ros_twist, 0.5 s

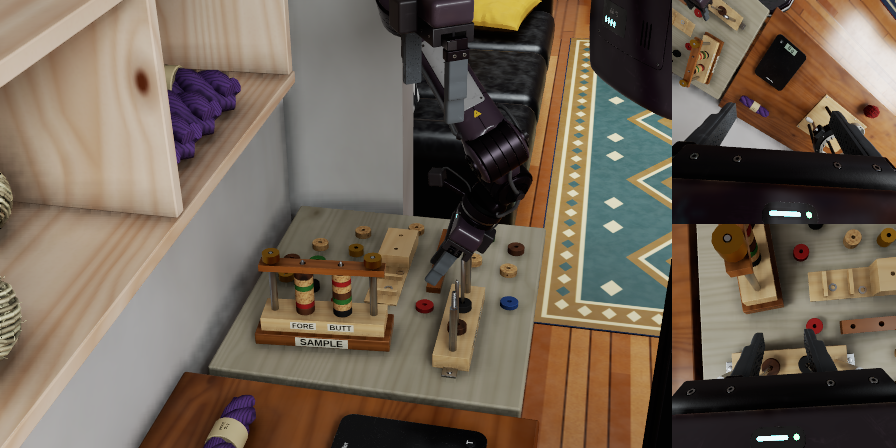R 360 -138 126, 42 -26 -87, -53 -85 0, 46. L 504 178 586, 0 0 -100, 0 100 0, 110. Base. Camera 902 1121 1014, -25 -83 -50, -95 31 -4

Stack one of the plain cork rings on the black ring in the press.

right_twist: {linear: {x: 0.082, y: -0.218, z: -0.069}, angular: {x: 0.00, y: 0.00, z: 0.00}}
right_gripper: {position: 0.046}
left_twist: {linear: {x: 0.000, y: -0.005, z: 0.001}, angular: {x: 0.00, y: 0.00, z: 0.00}}
left_gripper: {position: 0.110}
cmd_vel: {linear: {x: 0.000, y: 0.000}, angular: {z: 0.000}}
